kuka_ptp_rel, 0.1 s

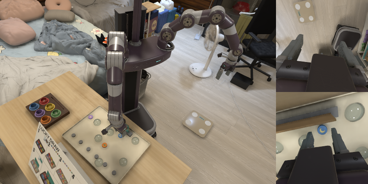R joints 27 52 29 79 14 28 -151, 414 -341 57, -7 16 -98, 94 35 0, 48. L joints 43 42 17 81 0 40 -43, 398 503 193, 0 0 -100, 0 -100 0, 94. Torso joints 810. Base. Camera 933 -576 1023, -58 37 -73, 48 87 7

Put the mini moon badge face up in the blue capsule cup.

; hold
